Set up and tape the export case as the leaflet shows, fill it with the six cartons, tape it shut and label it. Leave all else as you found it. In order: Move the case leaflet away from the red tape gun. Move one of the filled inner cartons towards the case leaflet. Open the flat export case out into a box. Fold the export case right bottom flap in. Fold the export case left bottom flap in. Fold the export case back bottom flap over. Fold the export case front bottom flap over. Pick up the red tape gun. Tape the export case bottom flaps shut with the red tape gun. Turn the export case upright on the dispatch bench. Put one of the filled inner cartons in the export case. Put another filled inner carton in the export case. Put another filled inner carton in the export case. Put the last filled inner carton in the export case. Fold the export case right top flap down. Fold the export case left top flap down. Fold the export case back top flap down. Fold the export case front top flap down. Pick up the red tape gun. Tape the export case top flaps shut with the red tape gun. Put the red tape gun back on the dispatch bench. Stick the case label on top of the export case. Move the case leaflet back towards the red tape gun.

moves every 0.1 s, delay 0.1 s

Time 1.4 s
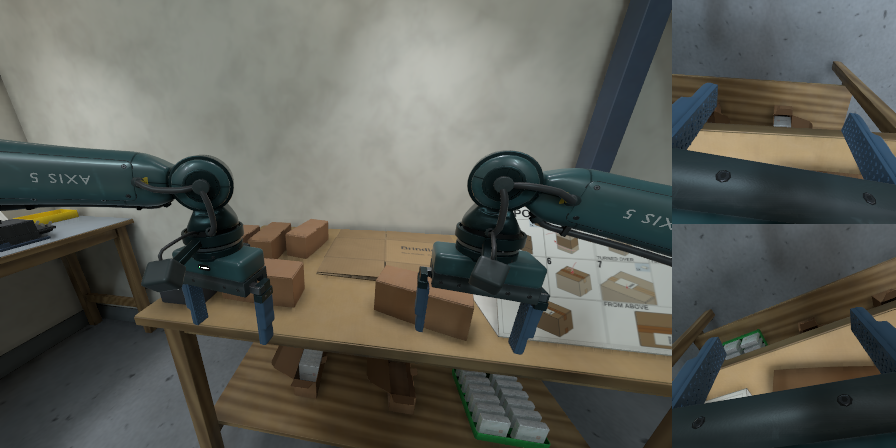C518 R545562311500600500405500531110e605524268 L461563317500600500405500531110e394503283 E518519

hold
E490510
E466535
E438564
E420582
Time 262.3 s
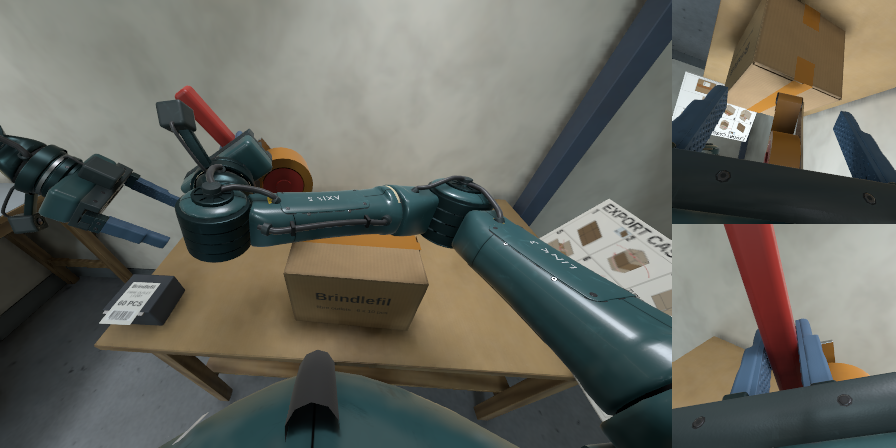C541 R456535344474500597585453523022e541549312 L430563324565574517474500597094e365529246 E496541

B500460537
R499499500 B501460537
B501460537
B500461536
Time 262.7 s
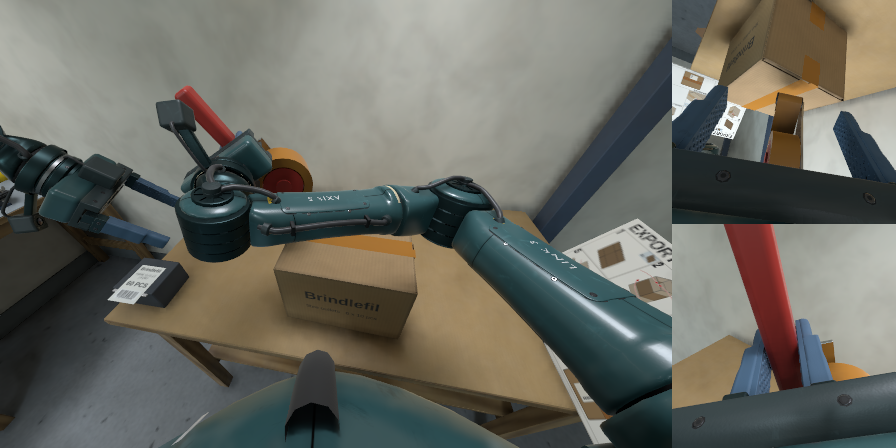C541 R456535344474500597585453523022e541549312 L430562324565574517474500597094e365529246 E496541

B500463534
B500464533
B500465532
B500467530
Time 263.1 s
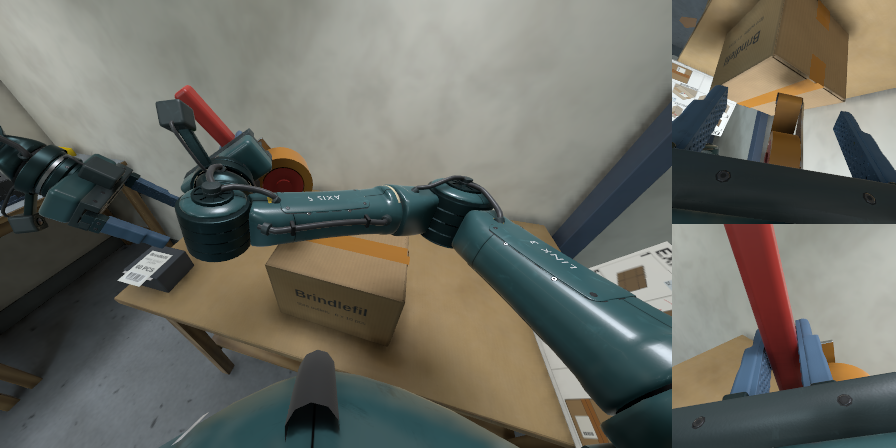C541 R456535344474500597585453523022e541548312 L430562324565574517474500597094e365529246 E496541

B500469529
B500471527
B500473525
B500475523
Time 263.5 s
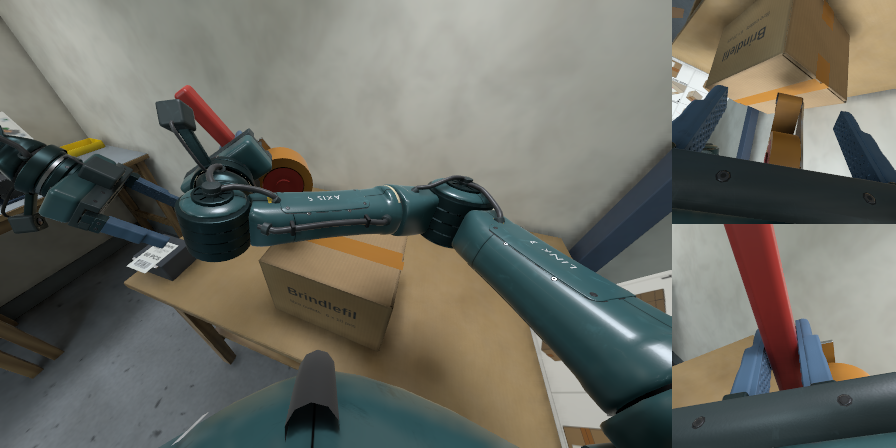C541 R456535344474500597585453523022e541548312 L430562324565574517474500597094e365529245 E496541

B500478521
B500481518
B500484515
B500486513
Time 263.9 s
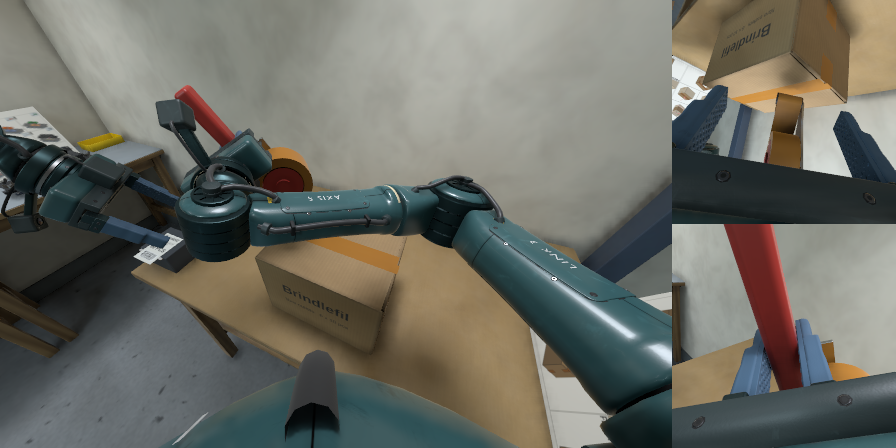C541 R456535344474500597585453523022e542548313 L430562324565574517474500597094e367529244 E496541

B500488511
B500491508
B500495505
hold
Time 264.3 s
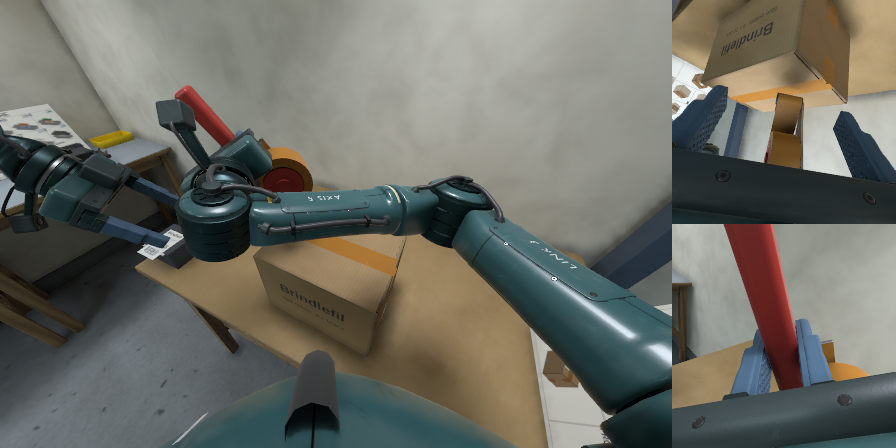C541 R456535344474500597585453523022e542548313 L430562324565574517474500597094e366529244 E496541

hold
hold
hold
R505481518506498500500
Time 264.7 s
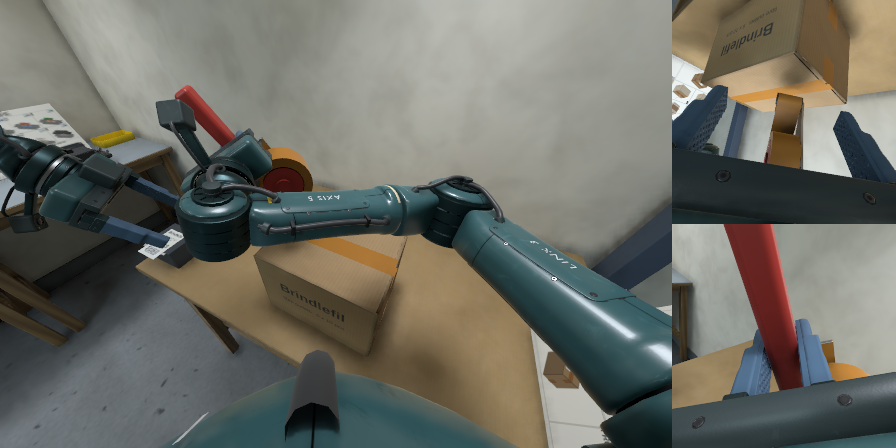C541 R456535344474500597585453523022e542548313 L430562324565574517474500597094e367529244 E496541

R510463536512496500500
R517455547516495499500
R519457546517495497500
R523462545518496494500
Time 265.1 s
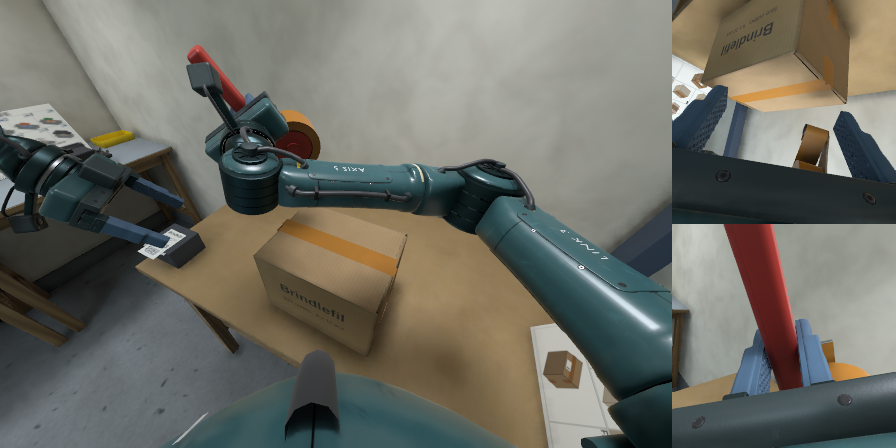C541 R461519361468481593584449519022e554542314 L430562324565574517474500597094e367529244 E496541

R527470544518496490500
R532481543519496485500
R536492542519496481500
R537505537517497478500
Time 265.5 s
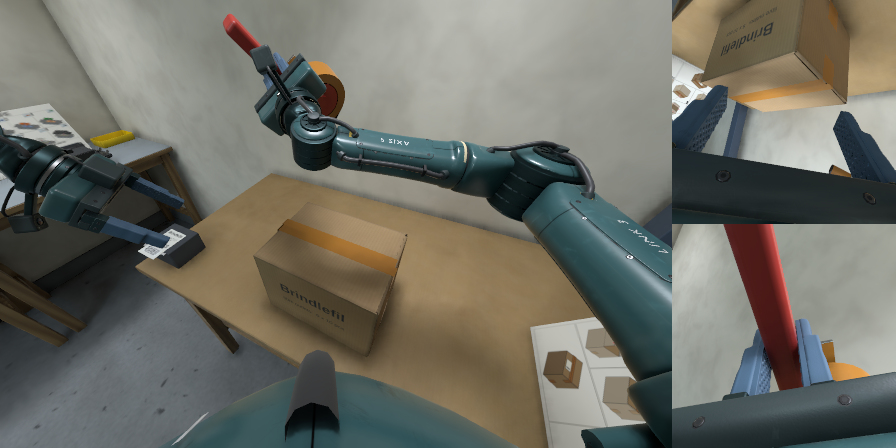C541 R472511377458466584574433509022e566538314 L430562324565574517474500597094e367529244 E496541

R539517534514498475500
R539529528511498473500
R539537524508498472500
R538542520505498473500
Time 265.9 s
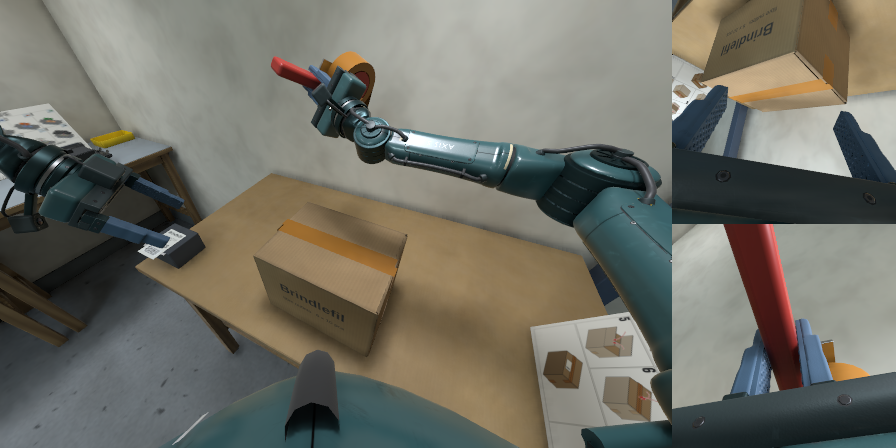C541 R487520390443468576546411497022e582538310 L430562324565574517474500597094e367529244 E496541

R538544516503498475500
R540549512501498475500
R541550510499498475500
R540549507498498477500
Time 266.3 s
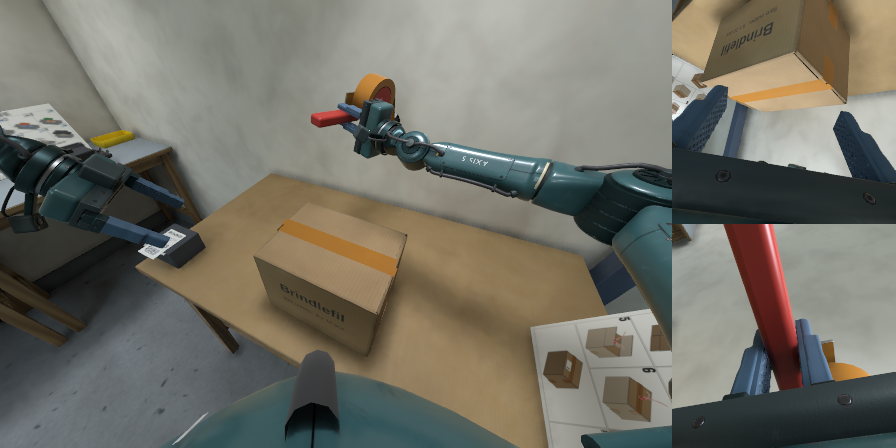C541 R503540397432489573511401496022e594542305 L430562324565574517474500597094e367529244 E496541

R539547505497499479500
R540547502496499480500
R542545500496499481500
R546548497495499481500
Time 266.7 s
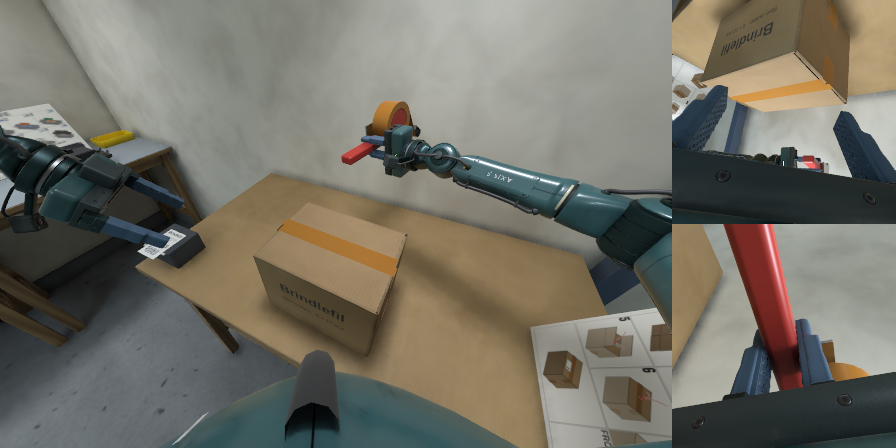C541 R520560398431515570481402502022e602548299 L430562324565574517474500597094e367529244 E496541

R547548495494499481500
R546546493493499482500
R546543491492499483500
R546541489492499483500
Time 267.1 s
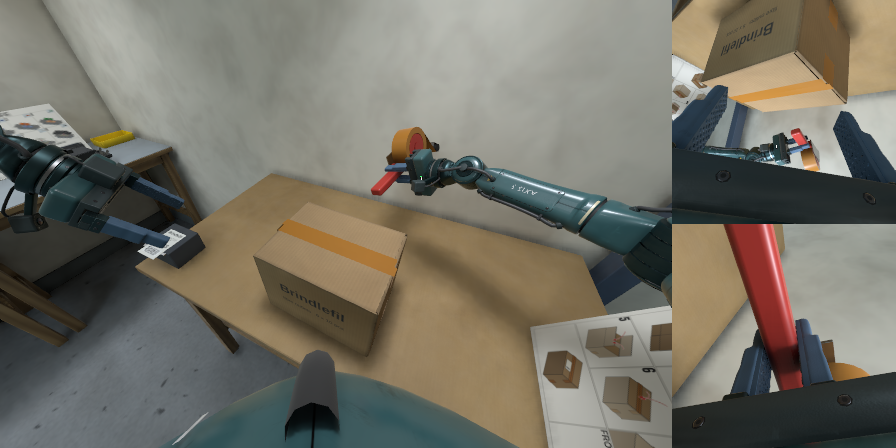C541 R540580396436539566456411511022e609551293 L430562324565574517474500597094e367529244 E496541

R547540487491499484500
R549540484491500484500
R550538482490500485500
R551536479490500485500
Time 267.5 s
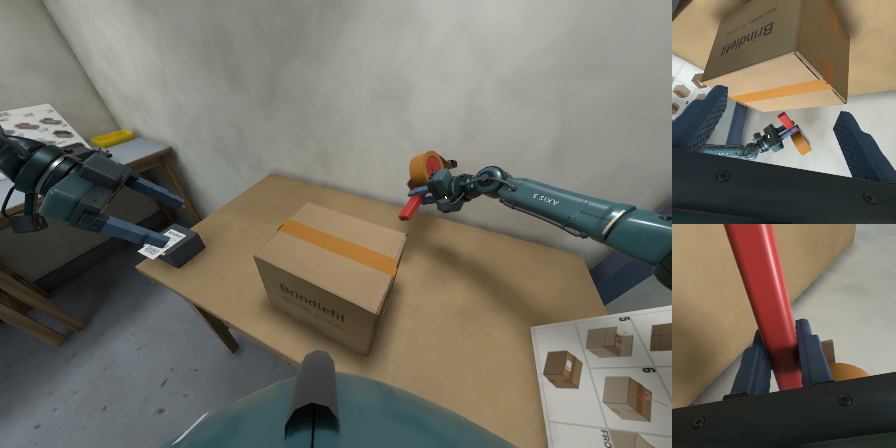C541 R560598390447562558437425522022e614551288 L430562324565574517474500597094e367529244 E496541

R552535477489500485500
R551533476489500486500
R549530475489501487500
R550528472489501487500
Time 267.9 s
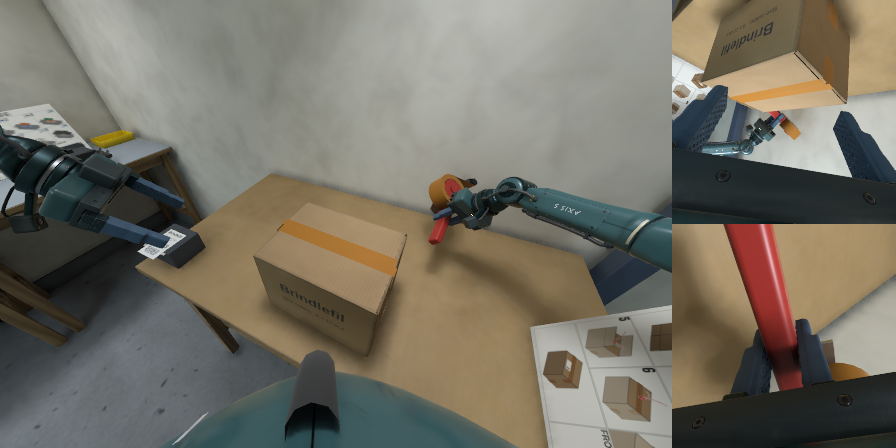C541 R581613380461580545424444533022e617550284 L430562324565574517474500597094e367529244 E496541

R550527470488501487500e507496492
R550525469488502488500e507496491
R550523467488502488500e507498491
R551522464487502489500e506498493
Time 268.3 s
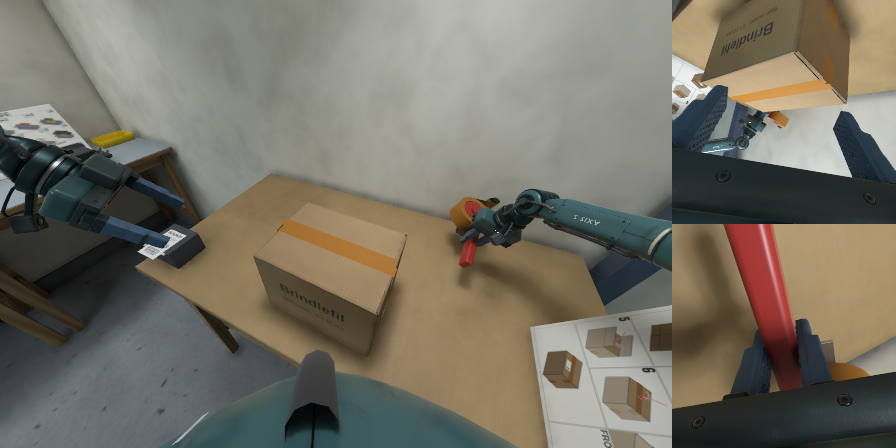C541 R602625368477593530417466543022e620549280 L430563324565574517474500597094e367529244 E496541

R550521463486502489500
R549519463487503489500
R547520463487502489500
R539522470490502491500
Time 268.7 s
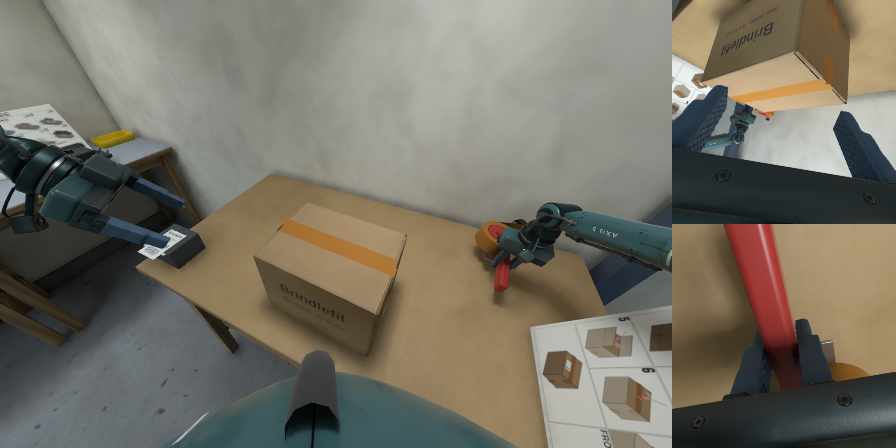C541 R623635352493599509415489551022e622549278 L430563324565574517474500597094e367529244 E496541

R527524480493501494500
R514524490
R505521497500500499540
R500512501
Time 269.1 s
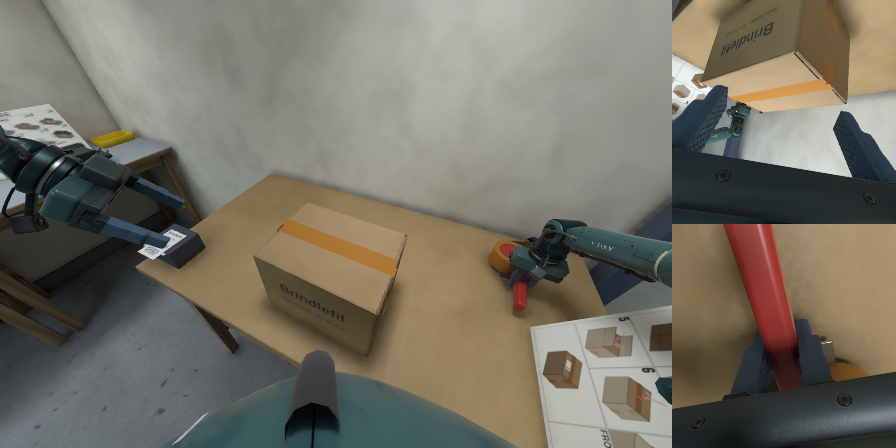C541 R633646344499600499415500553025e619555280 L430563324565574517474500597094e367529244 E496541

hold
R500501500
hold
hold
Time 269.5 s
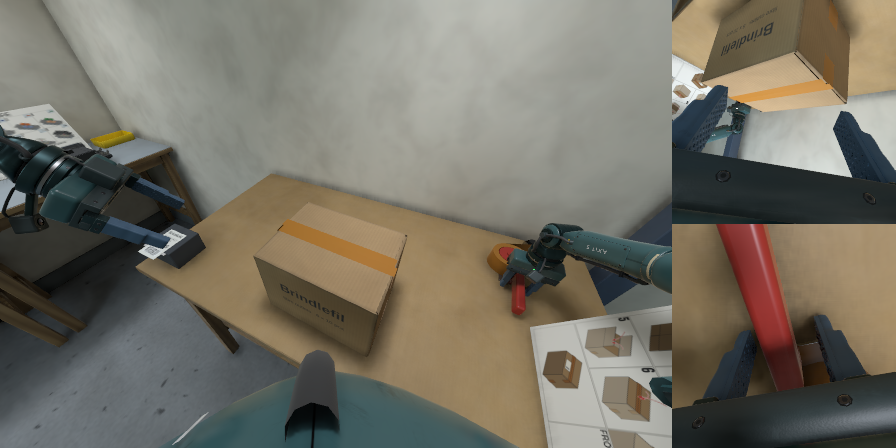C541 R633647345500600500415500553057e619555280 L430563324565574517474500597094e367529244 E496541

hold
hold
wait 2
R500484500
R500469500
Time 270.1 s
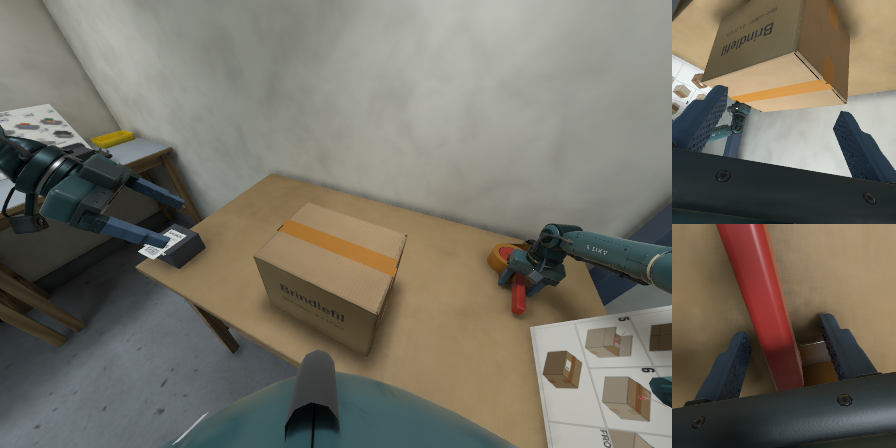C541 R633645344500600500415500553062e620554279 L430563324565574517474500597094e367529244 E496541

R500461500
R499464500
R500478500
R500492500
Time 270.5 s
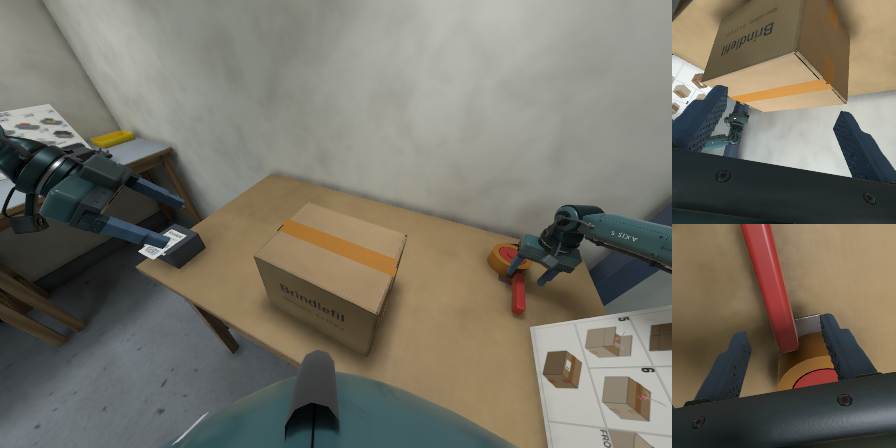C541 R633631345500600501415500553062e624548275 L430563324565574517474500597094e367529244 E496541

hold
hold
hold
B503504505
B509511515
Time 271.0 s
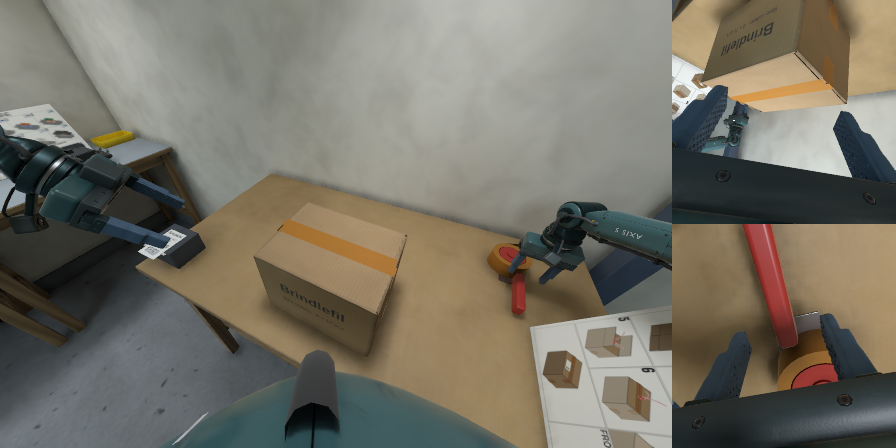C541 R633631345500600501415500553062e624548275 L430563324565574517474500597094e367529244 E496541

R499500501 B515519525
B520526534
B523531540
B525534544
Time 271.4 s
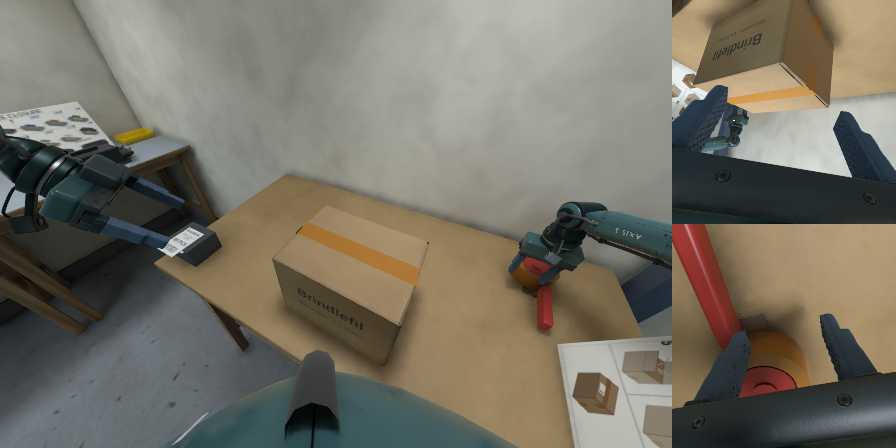C541 R633631345500600501415500553062e624548275 L430563324564574517474500597094e366529244 E496541

B525534545
B524533543
B522529538
B518524531
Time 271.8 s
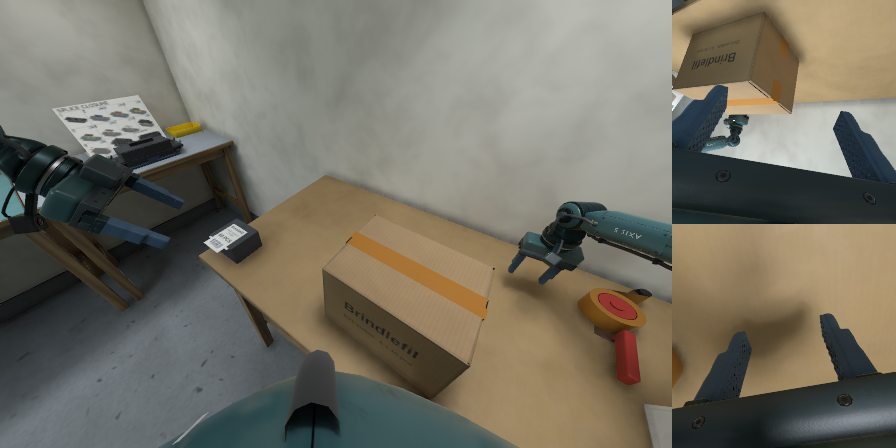C541 R633631344500600500415500553062e624548274 L430563324565574517474500597094e367529244 E496541

B512516522
B506508511
hold
hold
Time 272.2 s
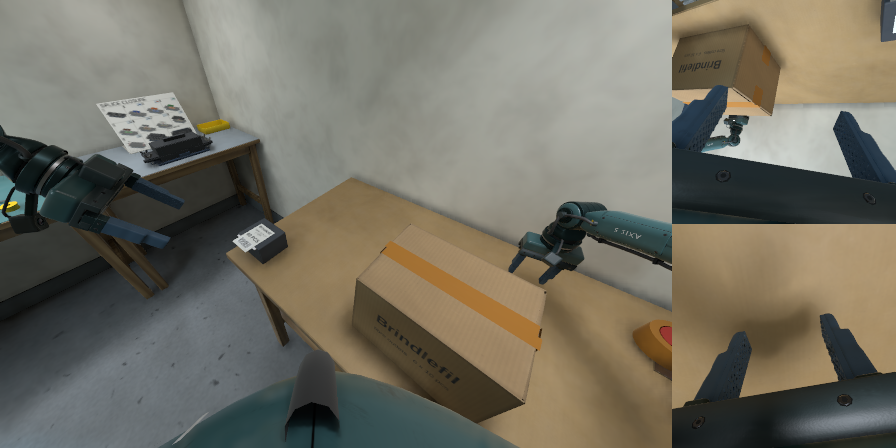C541 R633631345500600500415500553062e624548275 L430563324565574517474500597094e367529244 E496541

hold
hold
hold
hold
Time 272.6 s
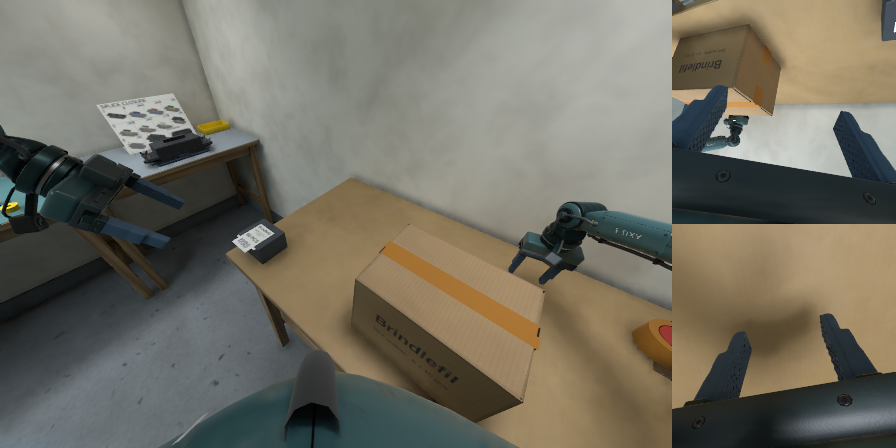C541 R633631345500600500415500553062e624548275 L430563324565574517474500597094e367529244 E496541

hold
L495518514512503503460
L489536527524506507460
L486546533530508509460
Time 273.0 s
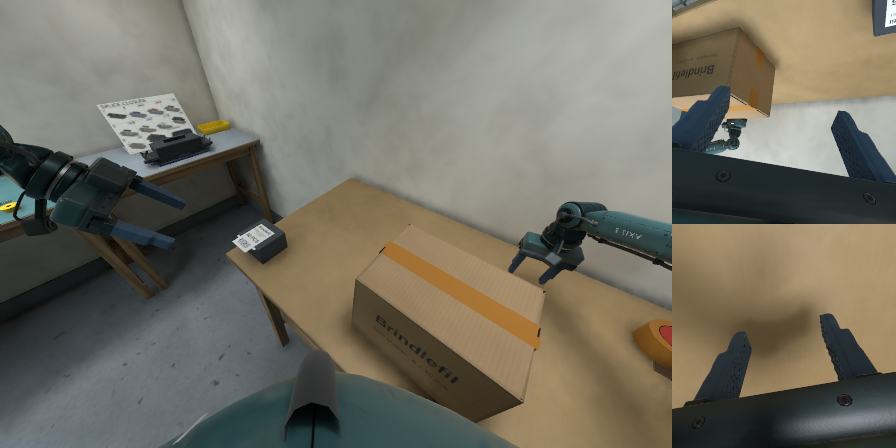C541 R633631345500600501415500553062e624548275 L429567328563574524477489597085e366530244 E496541

L486544534531508509463
L486544534531508508500
L486542533530508508500
L487540531528507508500
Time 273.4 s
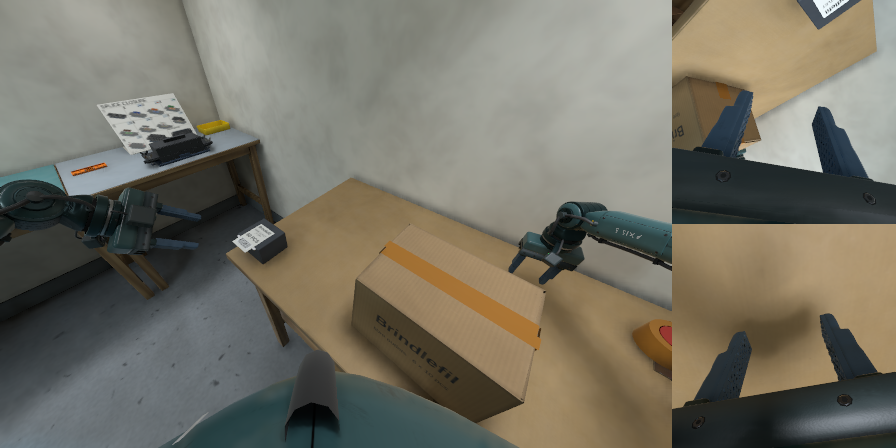C541 R633631345500600500415500553062e624548275 L424586341560565546492447584049e366535245 E496541

L488538529526506508500
L488536527525505508500
L488535526524506508500
L489533525524506508500
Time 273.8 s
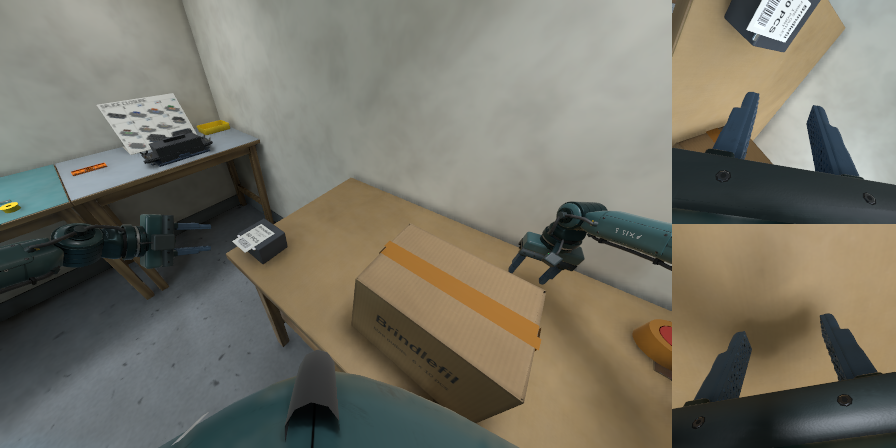C541 R633631345500600500415500553062e624548275 L419603355560549563508418556044e368547252 E496541

L489535526525506508500
L489536527525506507500
L492526519518504505500
L496511508509501502500
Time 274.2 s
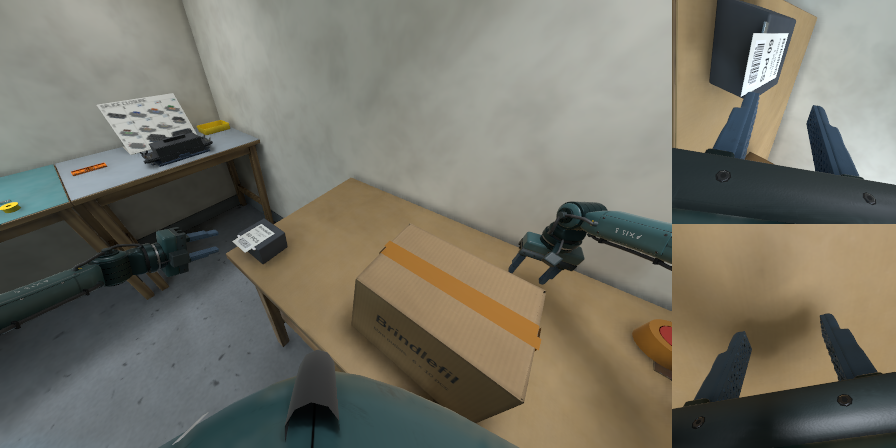C541 R633631345500600500415500553062e624548275 L415616364562533571519406528044e373562256 E496541

L499501502503500501500
hold
hold
L503508502503500497500
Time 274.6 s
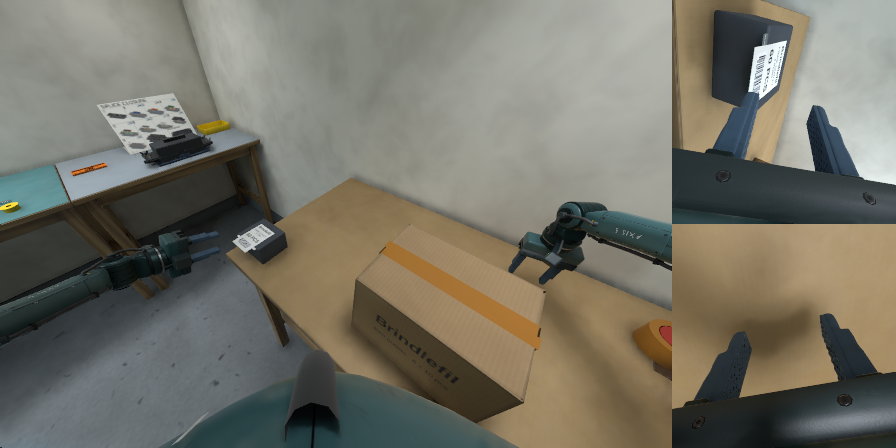C541 R633631345500600501415500553062e624548275 L415617365562531572520405523044e376567258 E496541

L507518505508500493500
L509526507510501491500
L508525508510500491486
L510519510508500493500
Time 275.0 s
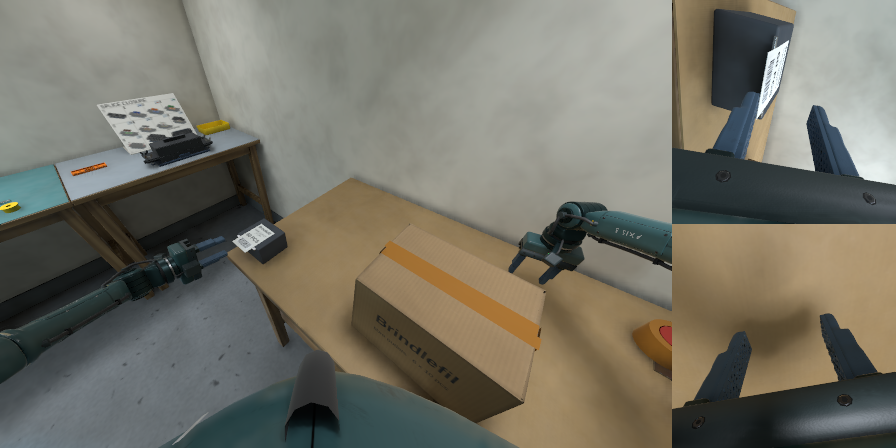C541 R633631345500600500415500553062e624548275 L417625367565517574511401512044e381577259 E496541

L513511512504500496500
L514505516502500499500
L514503516
L510502512
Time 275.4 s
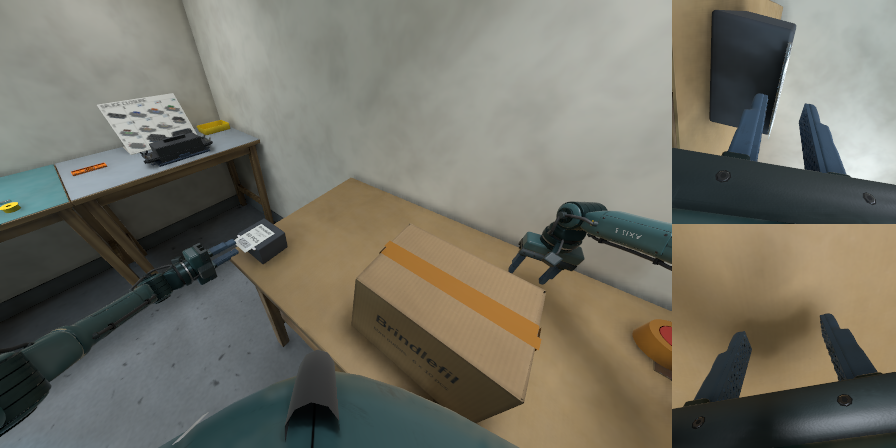C541 R633631345500600500415500553062e624548275 L423629372566509575506400506030e392585266 E496541

hold
hold
L500500499500500500470
hold
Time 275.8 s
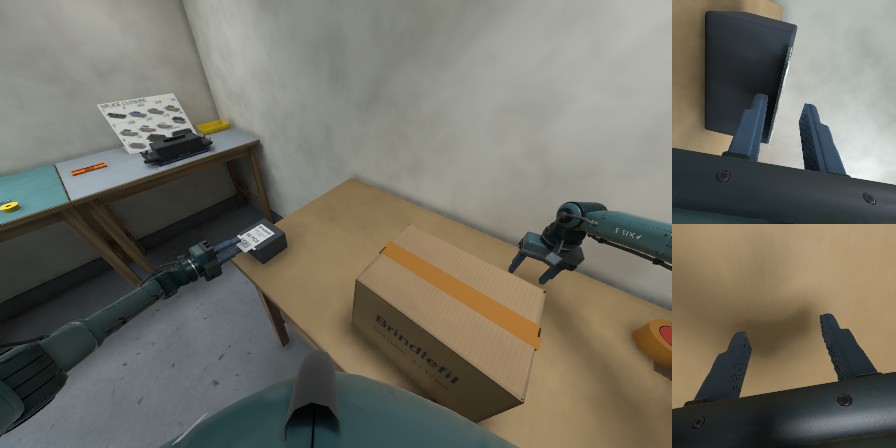C541 R633631345500600501415500553062e624548275 L424629374566509575506400506030e394585269 E496541

hold
hold
hold
hold
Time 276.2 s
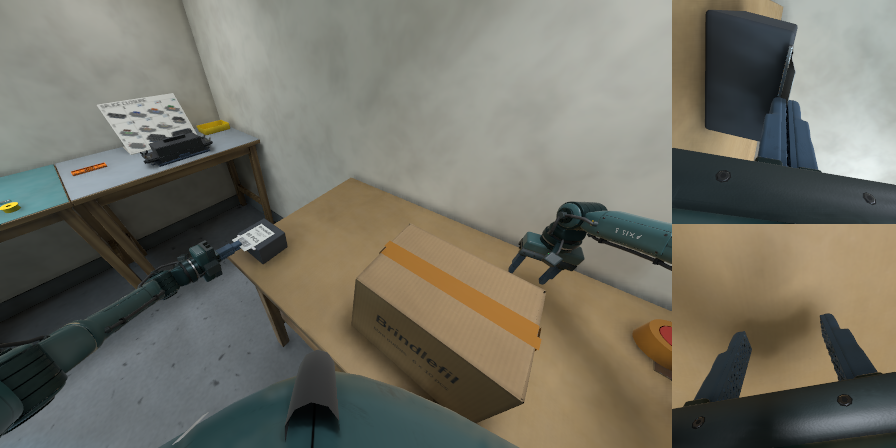C541 R633631345500600500415500553062e624548275 L425629374566509575506400506000e394586269 E496541

hold
hold
L496498496
L492496491
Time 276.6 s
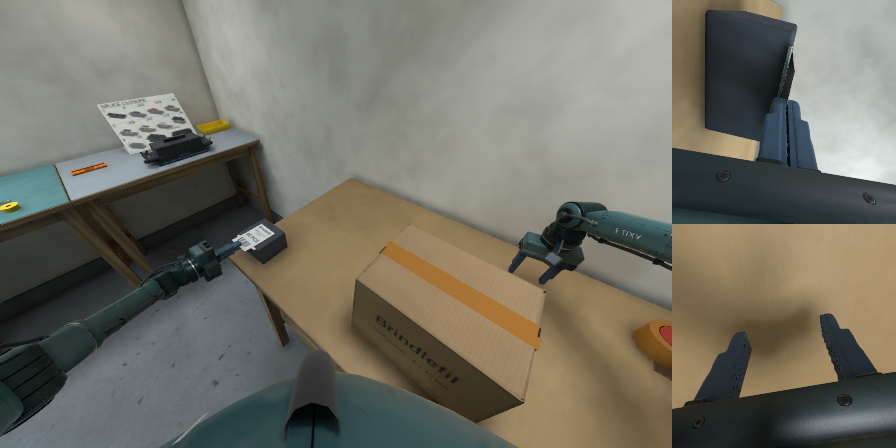C541 R633631345500600500415500553062e624548275 L425629374566509575506400506000e394585269 E496541

L491489491499500501500e482489489
L496480495498500501500
L498473497498500502500
L499472497498500502500
